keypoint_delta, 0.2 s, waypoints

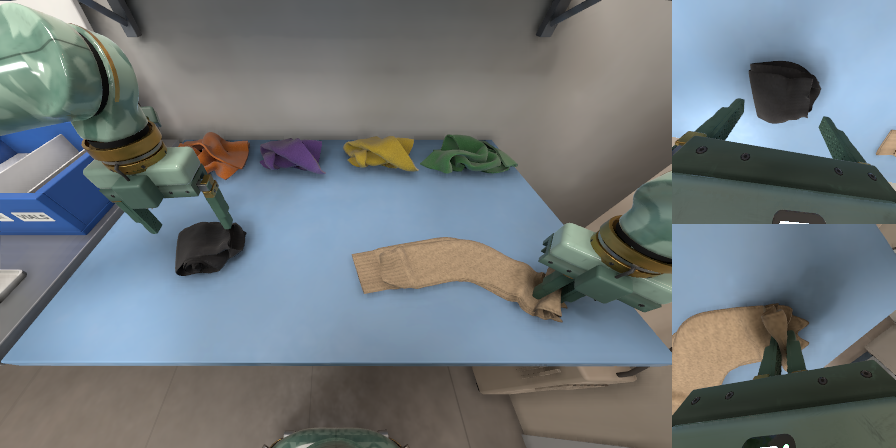R 338 346 143, 0 100 0, 78 0 -63, 9. L -237 276 235, 1 100 0, 100 -1 8, 105. Base. Head 0 50. Camera 1166, 0 77 64, 100 0 0

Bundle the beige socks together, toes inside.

R485490513514501488515497489 L500500500 B500500500
